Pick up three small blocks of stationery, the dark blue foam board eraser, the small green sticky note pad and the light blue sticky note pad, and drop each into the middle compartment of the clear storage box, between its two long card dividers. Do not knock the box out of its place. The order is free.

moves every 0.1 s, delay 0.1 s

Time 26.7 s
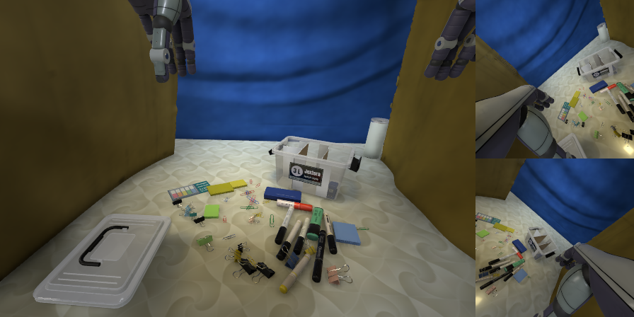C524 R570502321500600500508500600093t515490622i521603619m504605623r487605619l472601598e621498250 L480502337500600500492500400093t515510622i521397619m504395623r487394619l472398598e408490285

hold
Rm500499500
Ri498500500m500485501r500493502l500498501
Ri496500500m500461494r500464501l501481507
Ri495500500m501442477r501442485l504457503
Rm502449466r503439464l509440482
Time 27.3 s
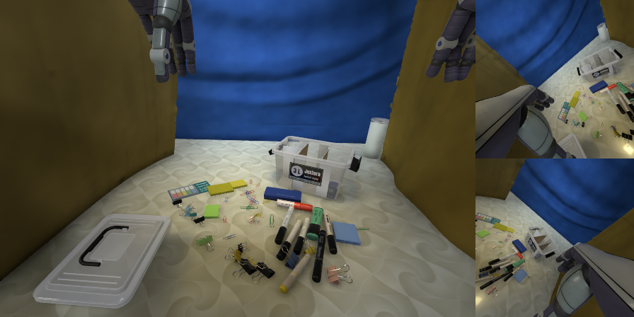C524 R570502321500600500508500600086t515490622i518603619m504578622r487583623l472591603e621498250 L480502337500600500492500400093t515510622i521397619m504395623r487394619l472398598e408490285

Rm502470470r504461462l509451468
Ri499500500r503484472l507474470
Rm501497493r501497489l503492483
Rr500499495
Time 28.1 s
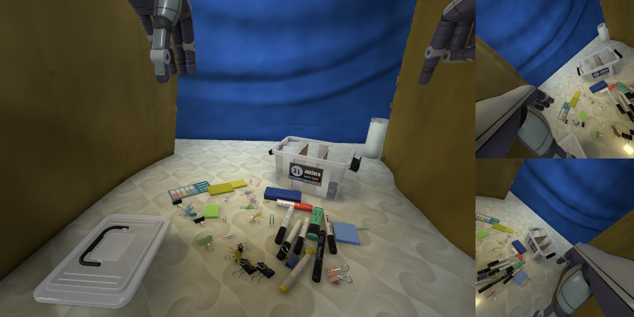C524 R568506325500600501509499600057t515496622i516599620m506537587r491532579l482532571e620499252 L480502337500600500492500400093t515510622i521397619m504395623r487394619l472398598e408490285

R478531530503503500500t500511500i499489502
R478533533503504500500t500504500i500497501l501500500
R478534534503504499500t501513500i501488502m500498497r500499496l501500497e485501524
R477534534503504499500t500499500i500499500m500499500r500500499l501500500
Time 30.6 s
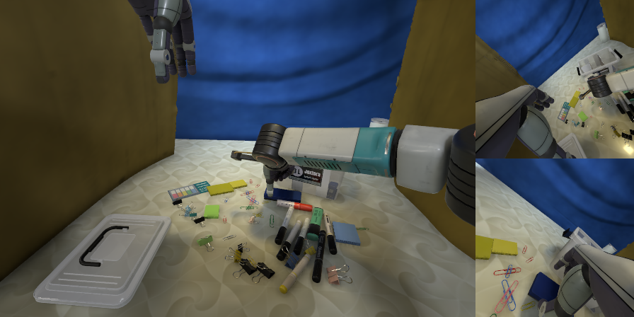C524 R527581393506598518533481592037t515509622i516586623m506536587r491531579l482532571e572526301 L480502337500600500492500400093t515510622i521397619m504395623r487394619l472398598e408490285

hold
hold
R500498499
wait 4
R501501499499500500500
R501503499498501500500
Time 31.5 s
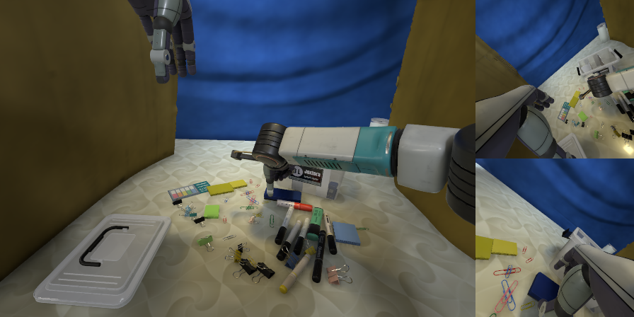C524 R527581393506598517533482593037t515509622i516586623m506536587r491531579l482532571e572526301 L480502337500600500492500400093t515510622i521397619m504395623r487394619l472398598e408490285

R501505500498501501500
R500505500498500501500
R500505500498500501500
R500504501497500501500
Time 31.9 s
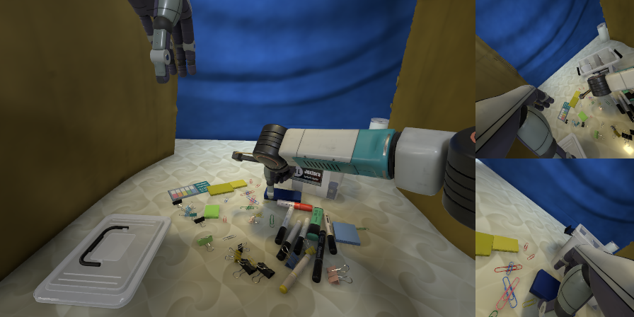C524 R528584393505599514534485593037t515509622i516586623m506536587r491531579l482532571e571527301 L480502337500600500492500400093t515510622i521397619m504395623r487394619l472398598e408490285

R500505501496500501500
R500505500496500502500
R500505500496500502500
R500504500496500501500
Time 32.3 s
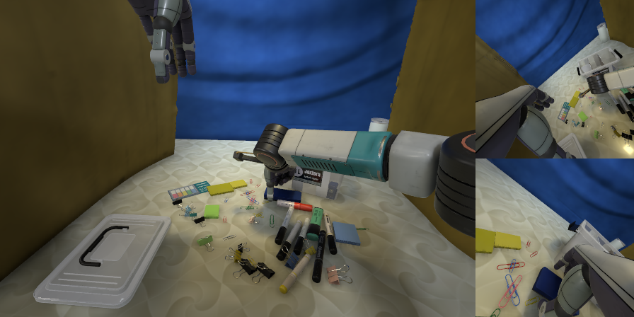C524 R528586393503600509534491593037t515509622i516586623m506536587r491531579l482532571e570529302 L480502337500600500492500400093t515510622i521397619m504395623r487394619l472398598e408490285

R500504500496500501500
R501504500496500502500
R501505500
R500505500
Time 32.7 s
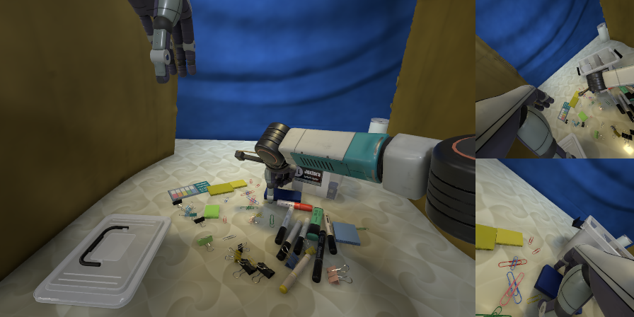C524 R528588393501600503535497594037t515509622i516586623m506536587r491531579l482532571e568530302 L480502337500600500492500400093t515510622i521397619m504395623r487394619l472398598e408490285

R499505500
R500506499
R500499499
R500499500
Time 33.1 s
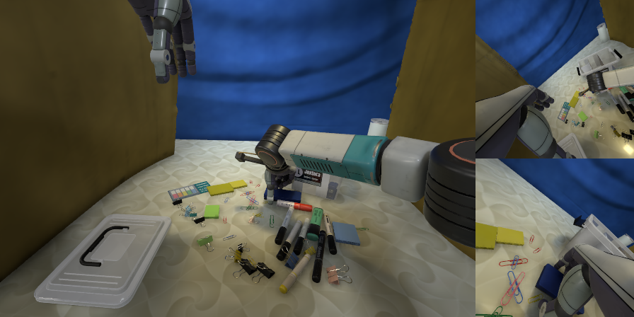C524 R528589393500600502534498594036t515509622i516586623m506536587r491531579l482532571e568531302 L480502337500600500492500400093t515510622i521397619m504395623r487394619l472398598e408490285

hold
hold
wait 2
Rt500503500i500495500
Rt500505500i500493500
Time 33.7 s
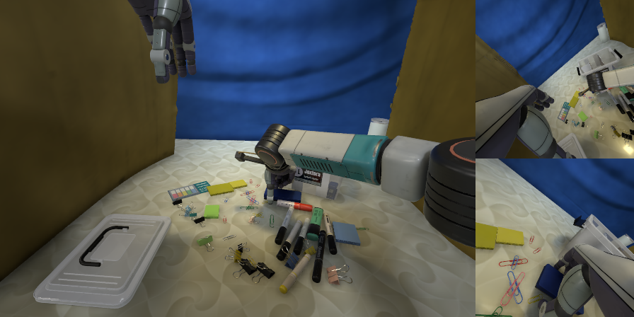C524 R528589393501600502534497594037t515509622i516586623m506536587r491531579l482532571e568531302 L480502337500600500492500400093t515510622i521397619m504395623r487394619l472398598e408490285

Ri499493500
Ri499493500
Ri500494500
Rt500502500i500494500
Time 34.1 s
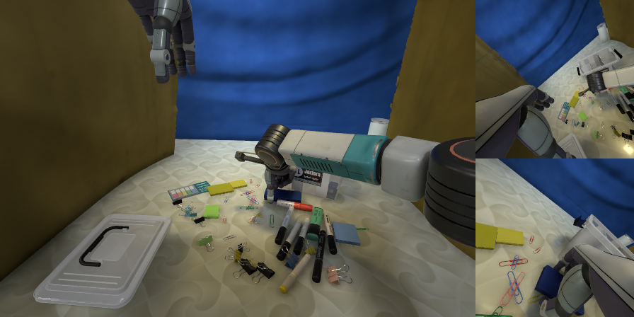C524 R528589393501600502534497594028t515513622i515577623m506536587r491531579l482532571e568531302 L480502337500600500492500400093t515510622i521397619m504395623r487394619l472398598e408490285

Rt500503500
Rt500502499i500498500r500500499
Rt500507499i501494500m500499497r500499497l501499498
Rt501512498i502489499m500498496r500499496l502499496
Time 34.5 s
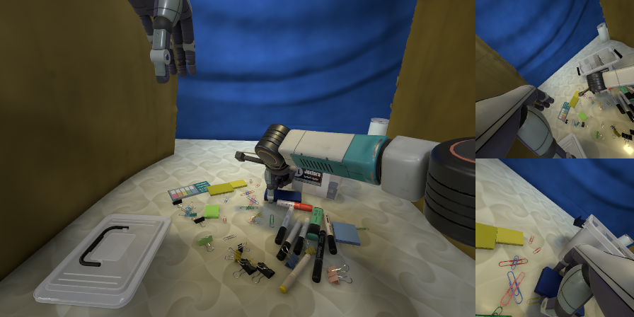C524 R528589394501600502534497594026t515514622i515574623m506536587r491531578l482532570e568531302 L480502337500600500492500400093t515510622i521397619m504395623r487394619l472398598e408490285

R500499499m500498496r500499496
R500496499t501514498i501486498m500498496r500499496l502499496
R500493499502500499500m500498496r500499496l501499496
R500490499505500498500m500499496r500499496l501499496
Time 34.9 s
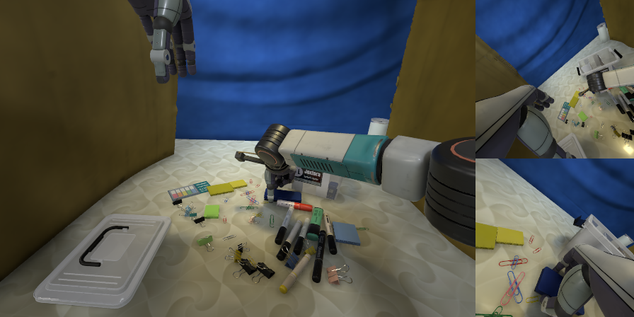C524 R528588393501600503534497594022t515516622i516572623m506534582r492530575l483531566e568531302 L480502337500600500492500400093t515510622i521397619m504395623r487394619l472398598e408490285

R500488498506500498500m500499496r500499496l501499496
R499484497507500497500m500499496r500499496l501500496
R498481496508500497500m500499496r500499496
R498481494507500498500m500499496r500499496
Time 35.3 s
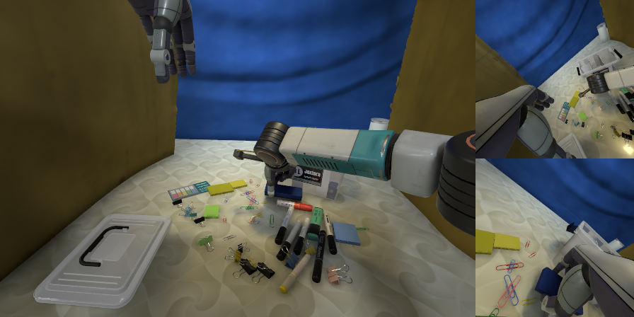C524 R528583393504599511534488593019t516517622i515571623m507533577r492529570l484530561e571528301 L480502337500600500492500400093t515510622i521397619m504395623r487394619l472398598e408490285

R499484494505500498500m500499496r500499496l500501498
R499489496
R499494497501500499500m500500497r500500497
Re500495499
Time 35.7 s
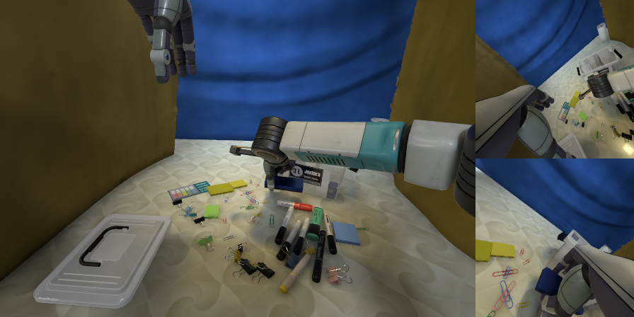C524 R527576391507598519534479592018t516518622i515571623m507532572r492528566l483531557e574524300 L480502337500600500492500400093t515510622i521397619m504395623r487394619l472398598e408490285

hold
hold
Rt500511498m500501499r500501498
hold
R499498500
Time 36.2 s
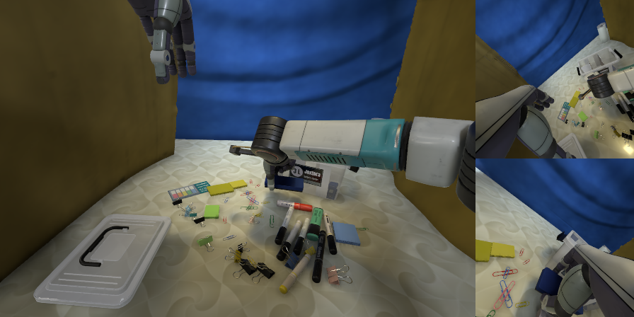C524 R527576391508598519534479592018t516518622i515571623m507532570r492528565l483531557e574523300 L480502337500600500492500400093t515510622i521397619m504395623r487394619l472398598e408490285

R499488499500497499500
R499475497500493497500
R499462495500489495500
R499454494500486493500e508474492
